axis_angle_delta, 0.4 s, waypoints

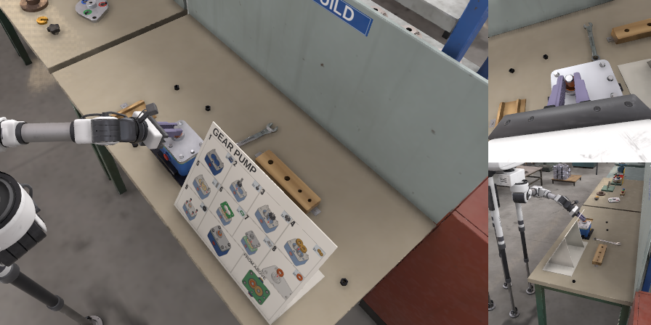R 694 160 118, 82 -1 -57, -1 -100 1, 18. Base. Camera 372 -506 998, 38 42 -82, 77 -63 3

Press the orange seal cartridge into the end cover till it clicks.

position: 0.0 0.0 0.3; rotation: -0.93 0.26 -0.27 0.4
